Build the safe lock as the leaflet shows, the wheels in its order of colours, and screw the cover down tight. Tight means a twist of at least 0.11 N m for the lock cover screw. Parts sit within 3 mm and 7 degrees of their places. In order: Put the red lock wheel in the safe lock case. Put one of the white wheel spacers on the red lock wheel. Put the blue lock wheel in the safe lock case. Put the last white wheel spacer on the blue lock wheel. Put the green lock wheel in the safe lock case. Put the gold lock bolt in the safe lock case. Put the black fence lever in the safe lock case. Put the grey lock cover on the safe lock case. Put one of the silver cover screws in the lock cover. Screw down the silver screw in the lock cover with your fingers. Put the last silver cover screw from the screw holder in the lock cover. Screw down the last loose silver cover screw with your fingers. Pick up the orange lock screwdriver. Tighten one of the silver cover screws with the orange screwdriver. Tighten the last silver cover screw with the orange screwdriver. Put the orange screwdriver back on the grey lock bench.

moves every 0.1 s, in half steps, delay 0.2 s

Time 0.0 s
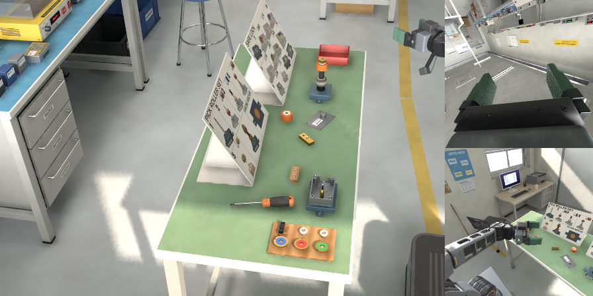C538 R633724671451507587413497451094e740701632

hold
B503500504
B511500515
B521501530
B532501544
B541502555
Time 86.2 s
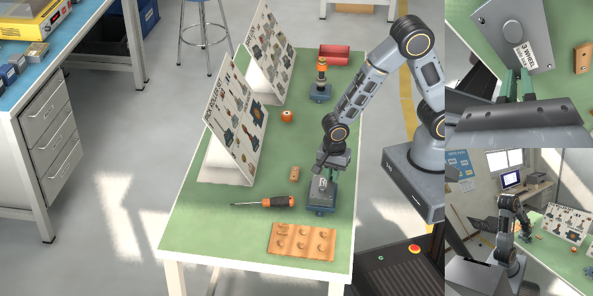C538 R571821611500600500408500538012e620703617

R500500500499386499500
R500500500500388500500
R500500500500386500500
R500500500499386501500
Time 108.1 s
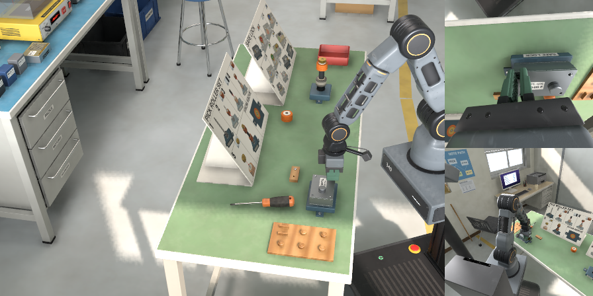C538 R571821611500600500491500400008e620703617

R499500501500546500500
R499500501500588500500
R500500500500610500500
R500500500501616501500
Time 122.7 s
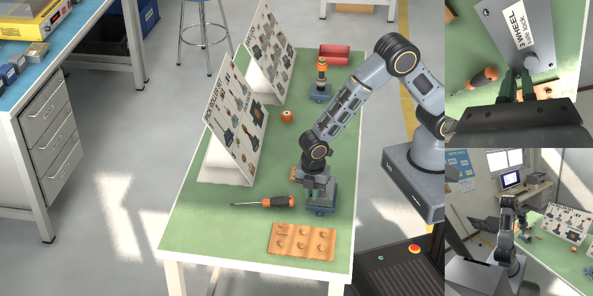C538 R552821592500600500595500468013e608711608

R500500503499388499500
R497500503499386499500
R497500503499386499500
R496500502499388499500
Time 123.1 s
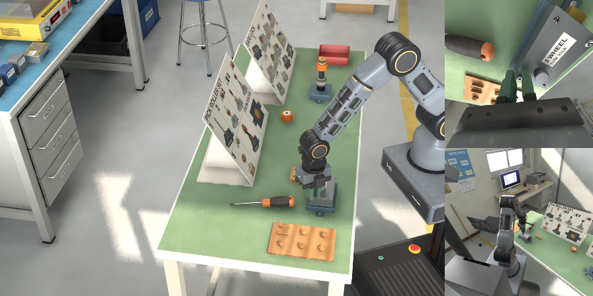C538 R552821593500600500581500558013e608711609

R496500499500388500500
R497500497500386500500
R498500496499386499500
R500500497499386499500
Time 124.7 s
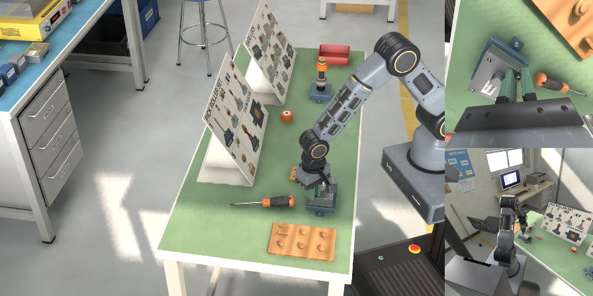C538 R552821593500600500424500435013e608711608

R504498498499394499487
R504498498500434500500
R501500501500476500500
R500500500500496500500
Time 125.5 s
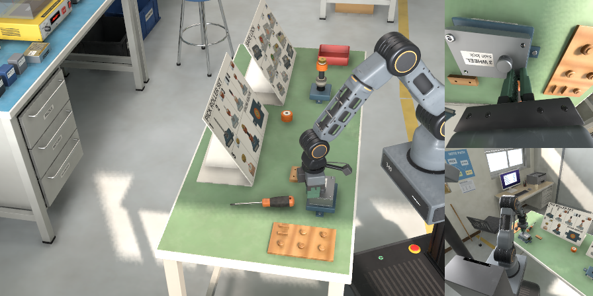C538 R553821592500600500507500400008e608710608

R500500500500588500500
R500500500501610501500
R500500500501612501500
R500500500501612501500
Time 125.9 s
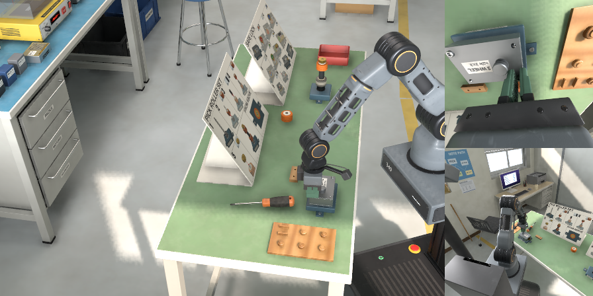C538 R553821593500600500473500404008e608710609

R499500499500612500500
R499500499500612500500
R499500499501612501500
R499500499501614501500
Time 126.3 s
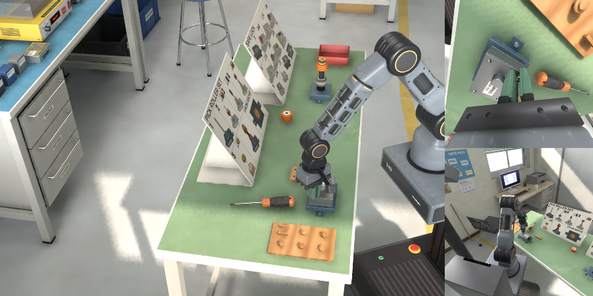C538 R553821593500600500411500455008e608710609

R499500499501614501500
R499500499500614500500
R499500499500614500500
R499500499501612501500
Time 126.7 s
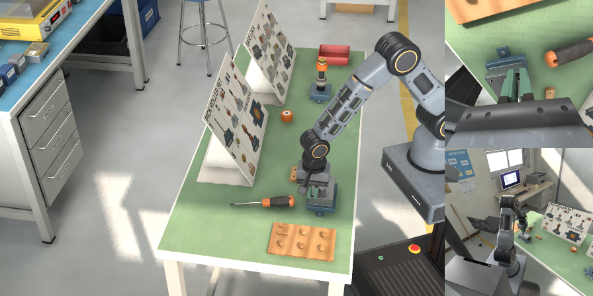C538 R553821593500600500406500535008e609710608

R497500500501614501500
R497500500501614501500
R497500500501614501500
R497500500501614501500
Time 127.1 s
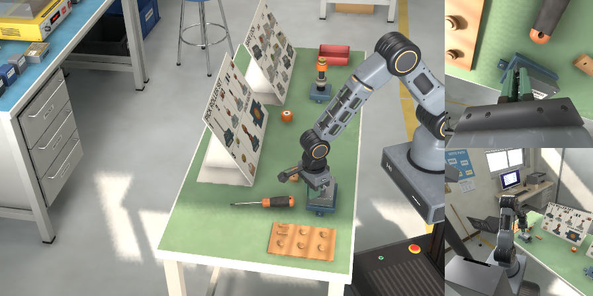C538 R553821593500600500463500593008e609710608

R497500500500612503500
R497500500500612503500
R497500500501612501500
R497500500500612500500
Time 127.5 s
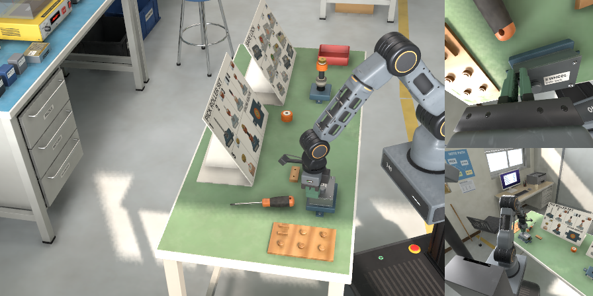C538 R553821592500600500554500584008e609710608

R497500500501614501500
R497500500501612501500
R499498501501614501500
R499498501501612501500
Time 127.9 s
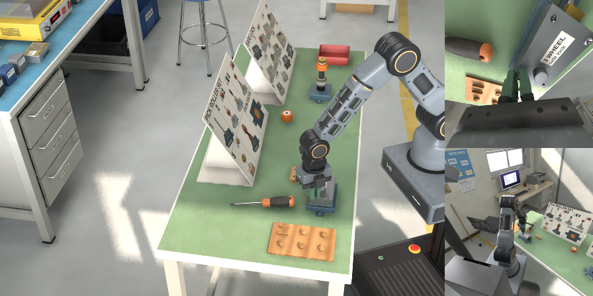C538 R553821592500600500596500528008e608711608

R499498501501614501500
R499498501501612501500
R499498501501606501514
R499498501501568501504
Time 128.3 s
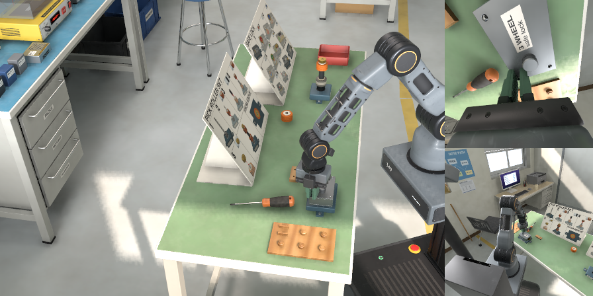C538 R553821592500600500585500448008e608710608

R499498501500524500500
R499498501500504500500
R500500500
hold
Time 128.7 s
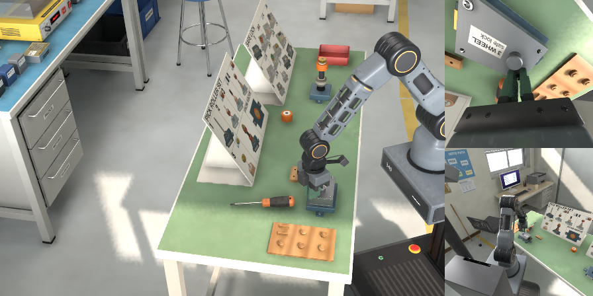C538 R552821593500600500548500412016e608710609

hold
hold
R499500499500454500500
R497500494500406500500
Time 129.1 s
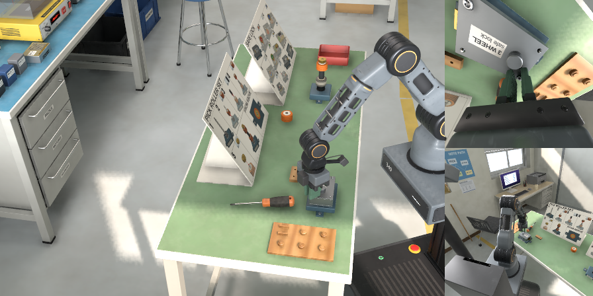C538 R552821592500600500548500412012e608710609

R498500496499388499500
R501500499499388499500
R503500503499388499500
R503500503499386499500
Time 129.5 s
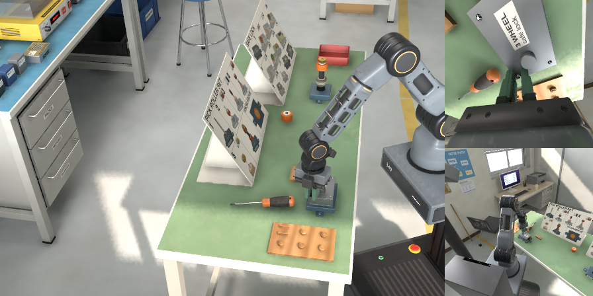C538 R552821592500600500591500459012e608711608

R500500503499388499500
R499500504497388500500
R497500503497388500500
R497500503500388500500
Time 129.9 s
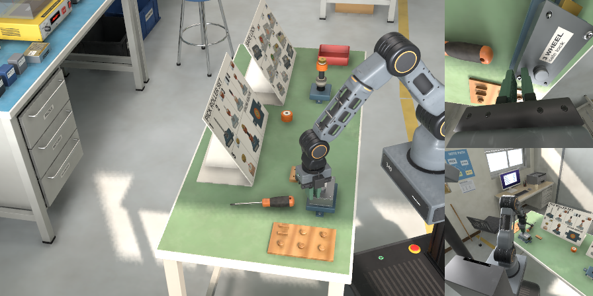C538 R552821592501600500592499540012e608711608

R497500500500386500500
R496500499499386499500
R497500497499386499500
R497500497500386500500
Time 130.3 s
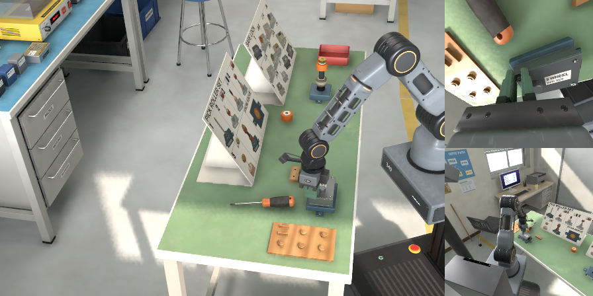C538 R552821593500600500522500597012e608711609

R500498497500388500500
R503498497499388499500
R503500497499388499500
R504500498499388499500
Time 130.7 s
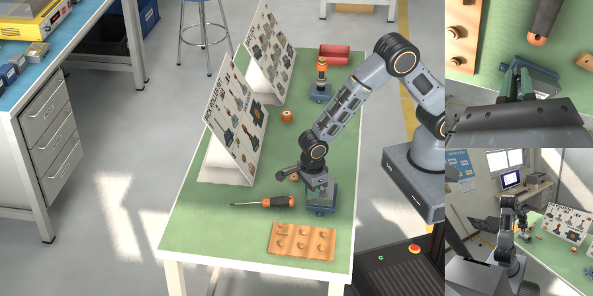C538 R552821592500600500442500582012e608711608

R503500500499386499500
R503500503497386500500
R502500504499388501500
R502500504500388500500
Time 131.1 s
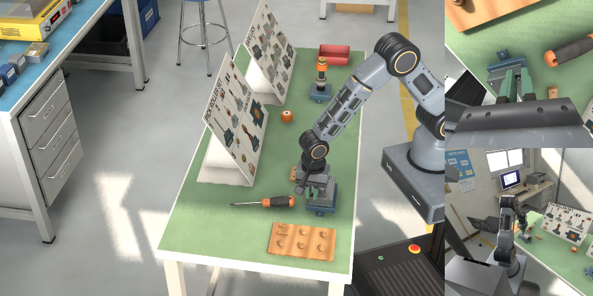C538 R552821592501600500403501522012e608711608

R500500503499388499500
R497500503499386499500
R496500502500386500500
R497500500500386500500
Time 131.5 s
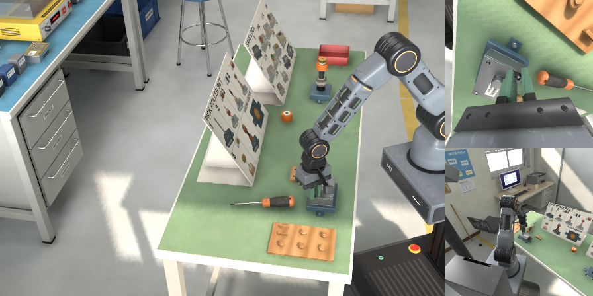C538 R552821593500600500418500443012e608710609

R501500499499388499500
R504500498499394499488
R503500500499432501500
hold
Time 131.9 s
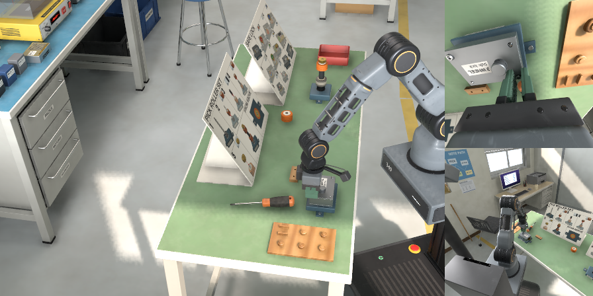C538 R552821592500600500495500400012e608711608

hold
hold
hold
R500500500501508499500
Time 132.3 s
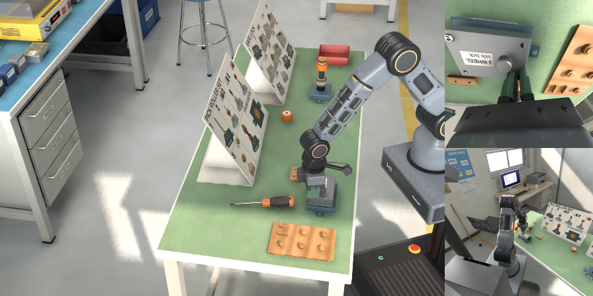C538 R552821592500600500506500400008e609710609

R500500500501546499500
R500500500500588500500
R500500500500608500500
R500500500501612501500
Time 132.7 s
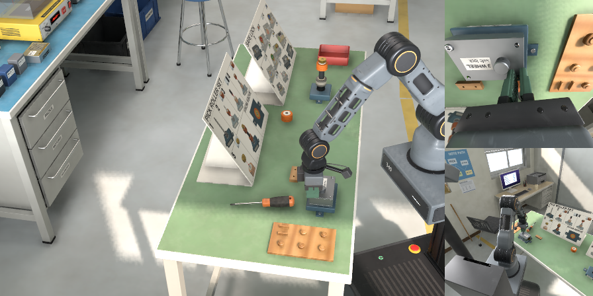C538 R552821593500600500473500404008e608710608

R500500500501614501500
R500500500501614501500
R499500499500614500500
R499500499500612500500
